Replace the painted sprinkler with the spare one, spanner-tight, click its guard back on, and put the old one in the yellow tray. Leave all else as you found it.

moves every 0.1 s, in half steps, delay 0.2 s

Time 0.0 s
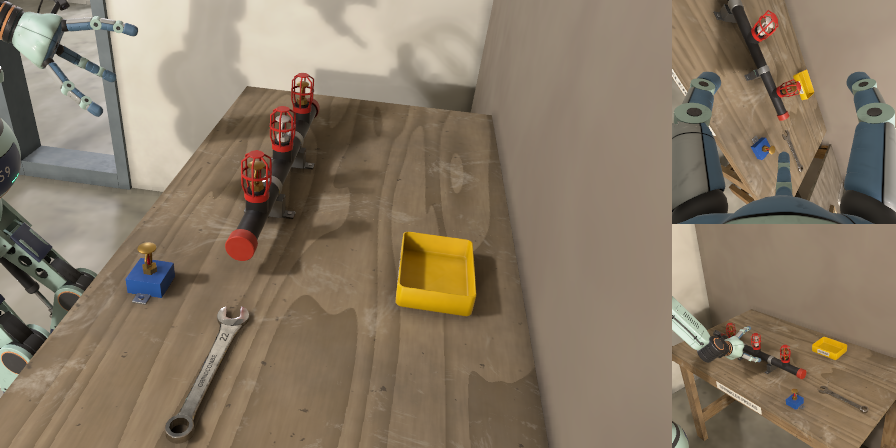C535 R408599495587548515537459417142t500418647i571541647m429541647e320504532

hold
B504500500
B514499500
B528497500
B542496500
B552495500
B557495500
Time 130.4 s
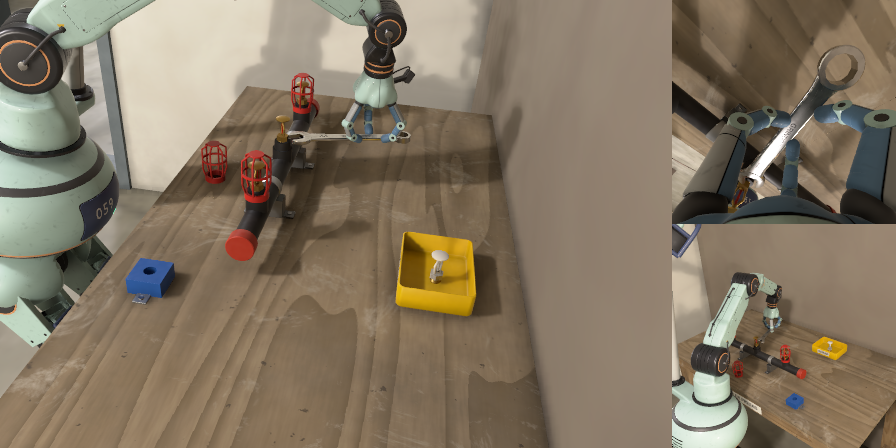C535 R524643545497598519513519403038t500500637i528529633m472529633e448545518

hold
hold
R494500499494500500500
R492502500484500500500
R493502502481500501500
hold
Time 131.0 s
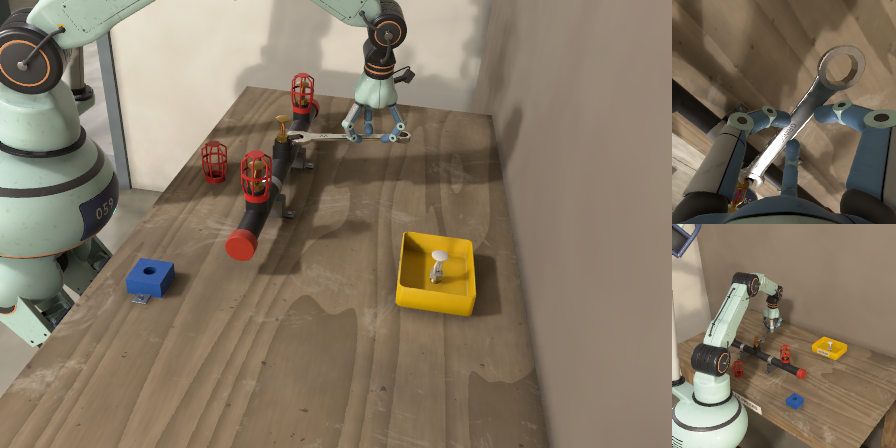C535 R524643545498599517514517402038t500500637i528529633m472529633e448545519

R492498498
hold
hold
hold
R492498498502500500500
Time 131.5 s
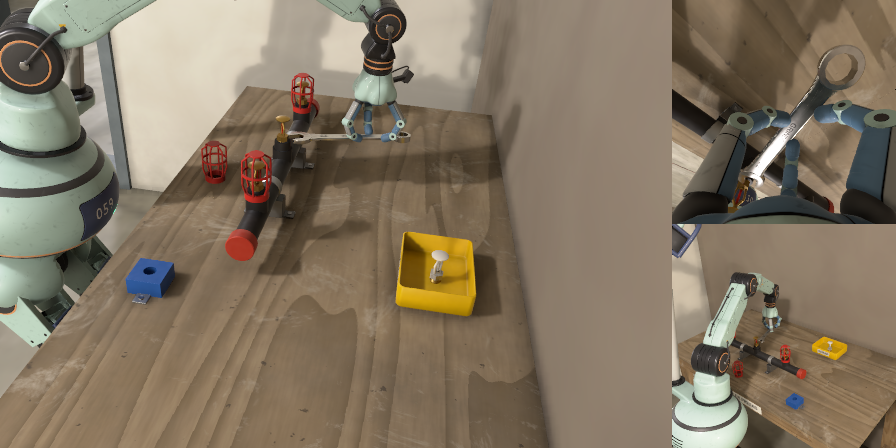C535 R524643545498599510514510401038t500500638i528529633m473529634e448546520

R492498498508496502500
R492498498508496502500
R494500499503498503500
R494498499
hold
hold
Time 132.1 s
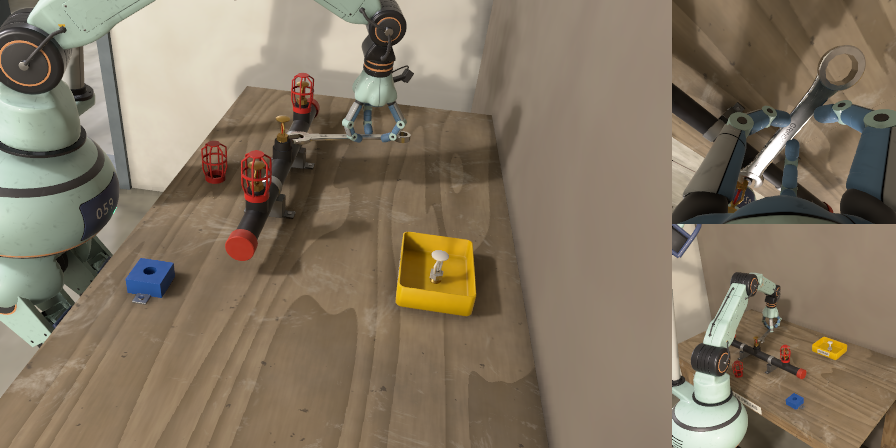C535 R524643545497599515515515402038t500500638i528529634m472529634e448546519

hold
R492498500
R491498504500498502500
R490498506500496502500
hold
hold
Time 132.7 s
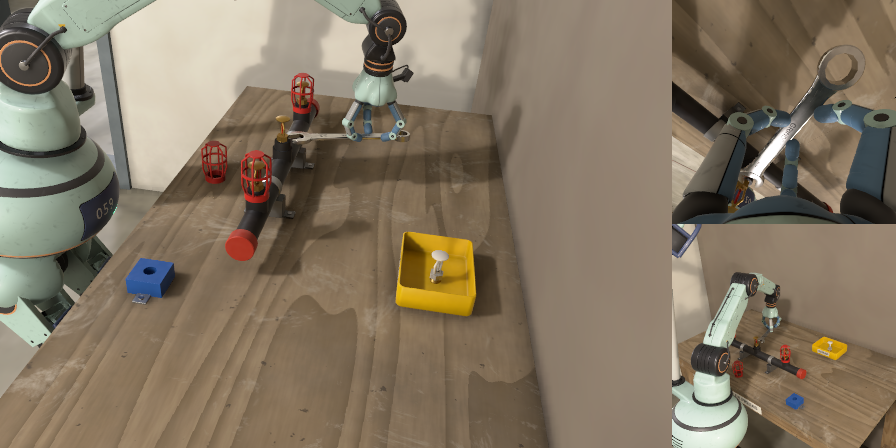C535 R524643546497599515516515402038t500500638i528529634m473529634e448546519

hold
R494500499
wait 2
R493498496500502502500
R495498488500508502500
R497498481500514502500
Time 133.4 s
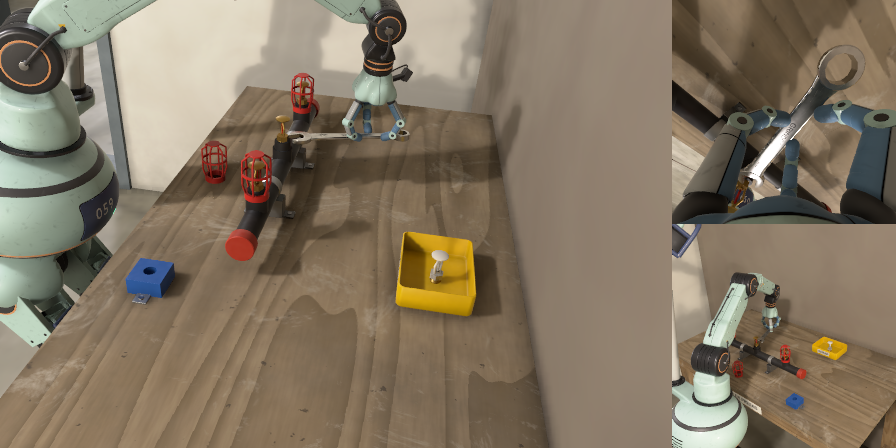C535 R524643546497599515517515403038t500500638i528529634m473529634e448546520

R496498484500512502500
hold
hold
R496500501
hold
hold
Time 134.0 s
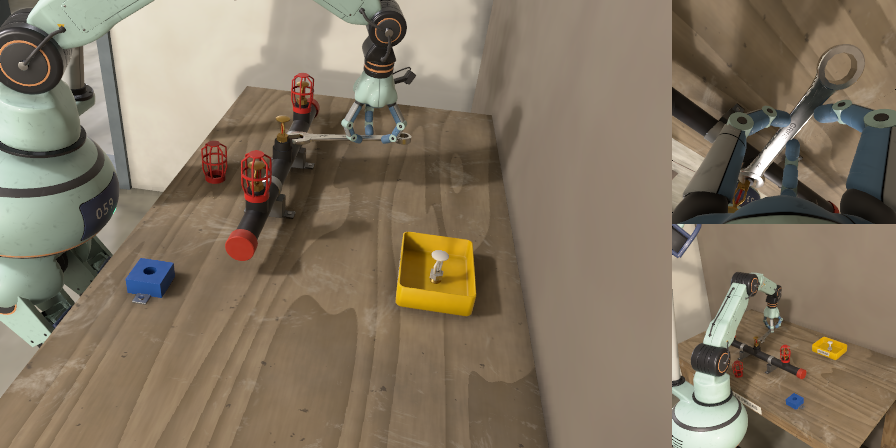C535 R524643544498599515510515402038t500500638i528528634m473529634e448545518

hold
R494498500504498501500
R493496502508496502500
R493496502510496502500
R491498502512494503500
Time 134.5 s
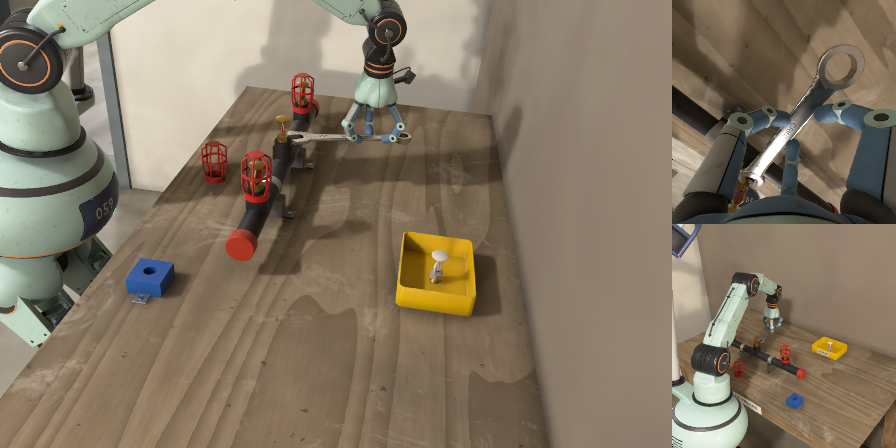C535 R524643544498598518512518402038t500500638i528529633m473529634e448545518

R492498500510496502500
hold
R494498500
hold
hold
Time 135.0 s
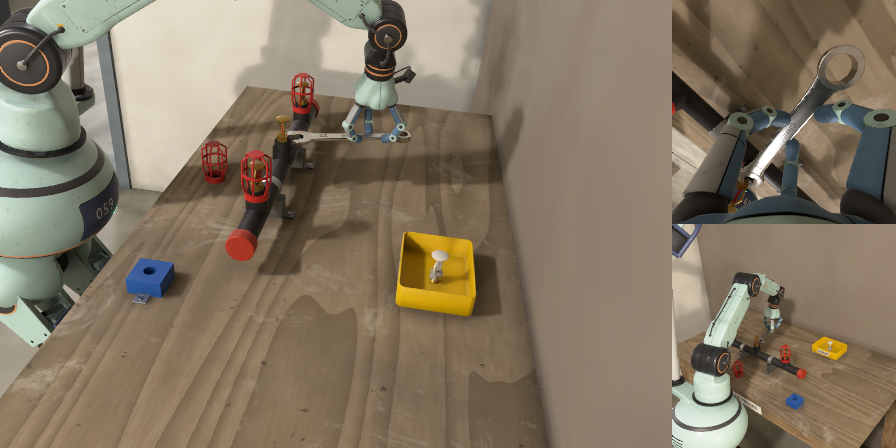C535 R524643545497597524514524404037t500500638i528529633m473529634e448545516

hold
R492500498496498501500
R492502500485498500500
R491504502477500500500
R491504502475500500500
R491502502480498499500
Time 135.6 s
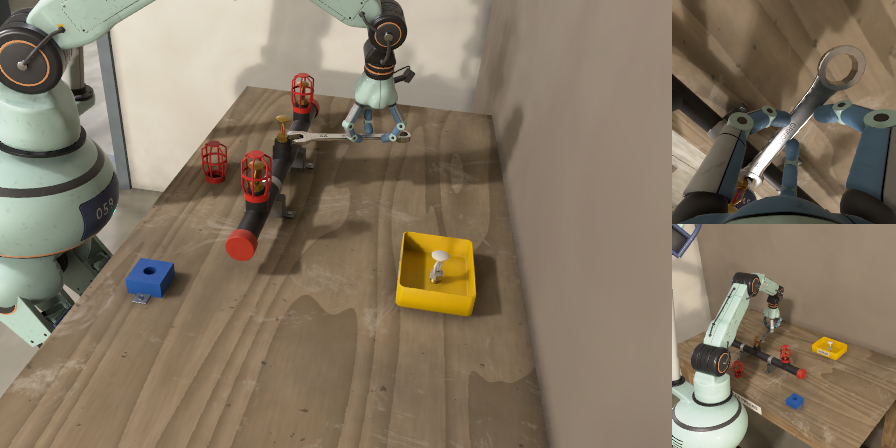C535 R524643545497598517515517403037t500500638i528529634m473529634e448545519

hold
R494500499
hold
hold
hold
